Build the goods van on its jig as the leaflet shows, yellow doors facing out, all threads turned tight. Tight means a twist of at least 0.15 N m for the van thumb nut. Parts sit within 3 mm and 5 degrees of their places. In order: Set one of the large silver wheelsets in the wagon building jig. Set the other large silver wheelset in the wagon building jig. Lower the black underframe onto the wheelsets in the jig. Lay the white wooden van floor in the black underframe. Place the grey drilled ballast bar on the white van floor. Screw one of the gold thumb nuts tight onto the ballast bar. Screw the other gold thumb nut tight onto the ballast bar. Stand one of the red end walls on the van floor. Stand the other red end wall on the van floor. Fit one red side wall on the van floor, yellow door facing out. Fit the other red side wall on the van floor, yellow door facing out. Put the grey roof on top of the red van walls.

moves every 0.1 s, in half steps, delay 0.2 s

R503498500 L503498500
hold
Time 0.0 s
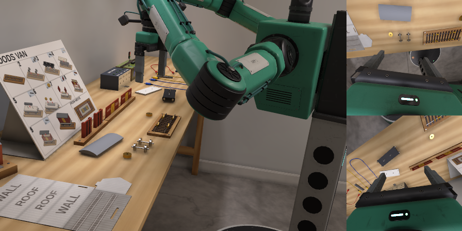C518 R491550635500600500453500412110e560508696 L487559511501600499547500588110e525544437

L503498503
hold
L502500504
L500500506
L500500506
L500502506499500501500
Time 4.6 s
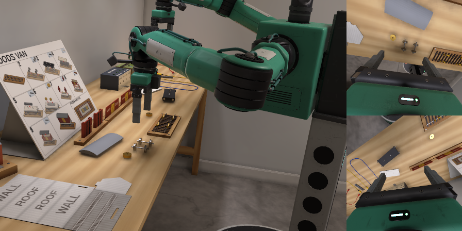C518 R491550635500600500453500412110e561507695 L483586506501600499519500598110e537539431

L504498501
hold
hold
hold
L504496501
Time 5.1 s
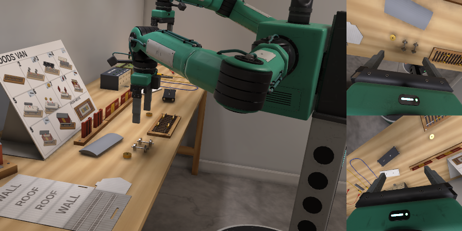C518 R491550635500600500453500412110e561507695 L483586506501600499519500598110e537539431

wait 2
L503524500500500500460
L503550500500500500460
L503560500500498500460
L503558500500498500460
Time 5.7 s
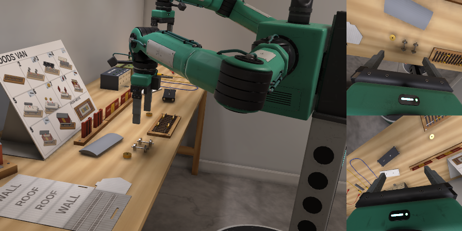C518 R491550635500600500453500412110e561507695 L483590506501600499519501598092e538538431

L503544500500500500460
L503526500501500501472
L503514500
L504506501500500500500
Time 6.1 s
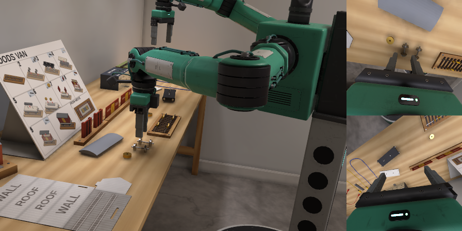C518 R491550635500600500453500412110e561507695 L483602506501600499518500598022e538538431

hold
L501498501
hold
L503498500
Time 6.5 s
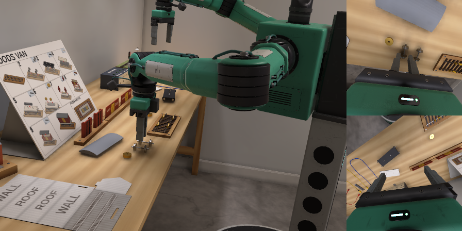C518 R491550635500600500453500412110e561507696 L484603506501600500518500598022e538538431

L503500500
L501510501
L499522501500502500500
L497532503
L500536503
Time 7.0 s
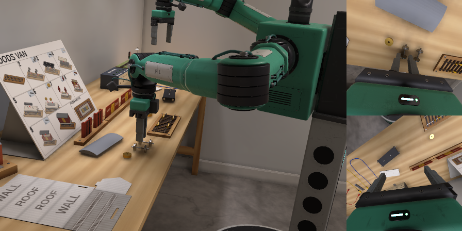C518 R491550635500600500453500412110e561507696 L483605506501600500518500598022e537538431

L501530501
L503520500499500501500
hold
hold
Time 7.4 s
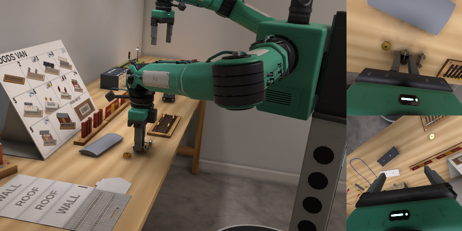C518 R491550635500600500453500412110e561507695 L483613506501600500519500598022e535538432

L501498501
L501498501500500500479
hold
hold
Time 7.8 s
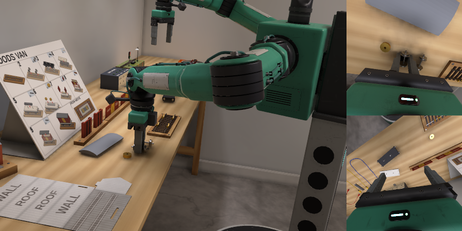C518 R491550635500600500453500412110e561507696 L483614506501600499519501598016e535538432

hold
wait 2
L507466513
L513438529
L524438565
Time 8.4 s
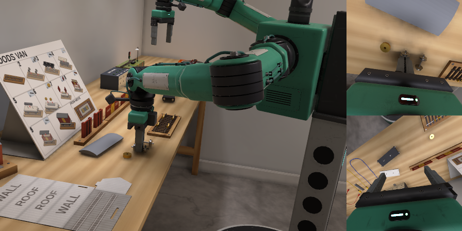C518 R491550635500600500453500412110e561507696 L483613507501600499519501598003e535538432

L535456597
L539472612e406514554
Re494506500 L541484617e398508566
L542492615e396504577
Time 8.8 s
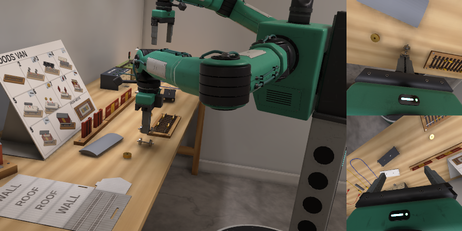C518 R491550635500600500453500412110e561507696 L488601523500600499519501598003e521540440

L539496609
L535508591501502499500
L527518567
L515522536
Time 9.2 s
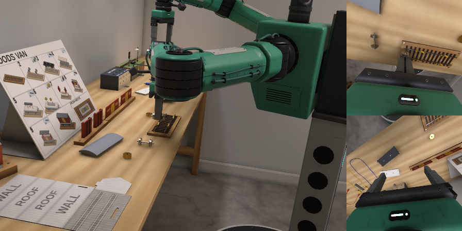C518 R491550635500600500453500412110e560508696 L496600548500600498519501598003e500542457

L506522511
L503514503
L503508500
hold
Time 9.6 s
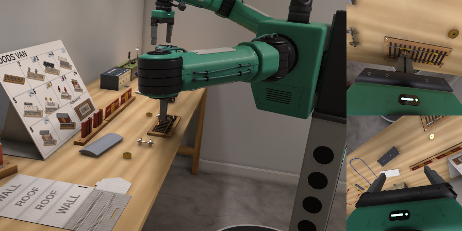C518 R491550635500600500453500412110e560508696 L498605555501600499520501598003e496544462

hold
hold
hold
L501500501
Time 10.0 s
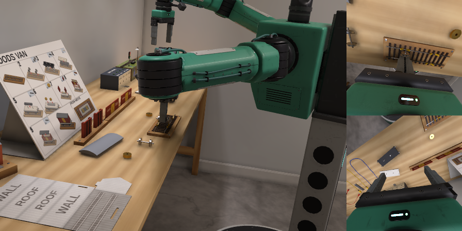C518 R491550635500600500453500412110e561508696 L499606555501600499520501598003e496545462

L501504501500498500500
L501506501
L501504501
L503504500
L503506500
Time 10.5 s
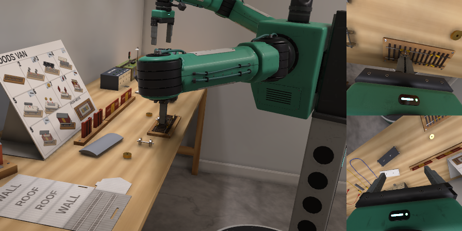C518 R491550635500600500453500412110e560508696 L498608555501600499519500598003e496545462

L503508500
L503506500
L503504500
L501502501
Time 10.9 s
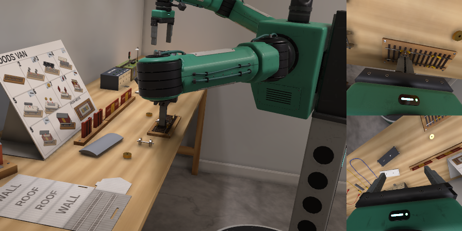C518 R491550635500600500453500412110e560508696 L498610555501600499519500598003e496546462

L503498500
hold
hold
hold
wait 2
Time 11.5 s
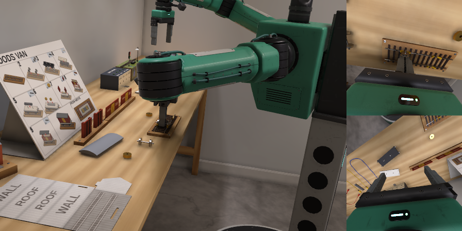C518 R491550635500600500453500412110e560508696 L498610554501600499519500598003e496546462

R512524514500514500460 L501498501499500501512
R519552529500532500460 L501494501
R524574545500550500468 L503472503
R528586552500564500500 L501452496
R532592553500572500500 L491450463
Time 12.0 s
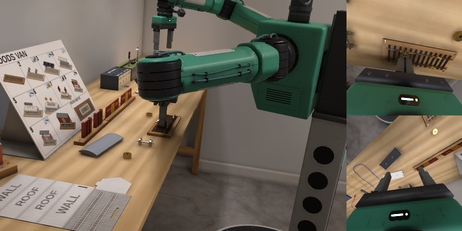C518 R493558639500600500439500421069e562510699 L498609554500600499519501598003e495546463

R534594552500576500500e535534542 L479460430501502501500
R532590547500572500500 L473478410
R528582543501564501500 L471494406
R522572538500552500500 L468504412499502501500
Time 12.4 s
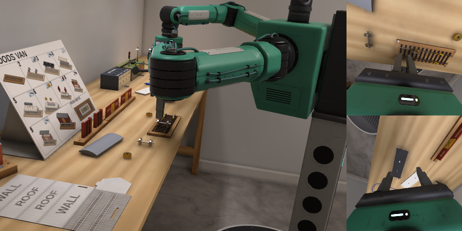C518 R500581652500600500404500471068e572520711 L494599541500600500520500598015e508541449

R515558531500538500500 L471508420499502501507
R512540520500522500500 L479508433
R509522508500512500500 L485508449
R504512504 L491508466
